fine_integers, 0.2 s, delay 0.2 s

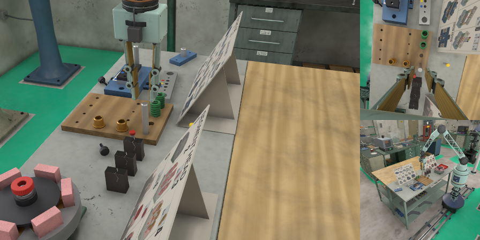R 481 -559 1015, 1 0 -100, 1 -100 0, 38. Base. Camera -358 -855 1515, 81 18 -56, 23 -97 2
48077,-55905,101542,-31414,-185,-79,3843,0,0,0

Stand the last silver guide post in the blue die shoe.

48089,-56030,97090,-31415,-182,-56,3842,-1,3,0
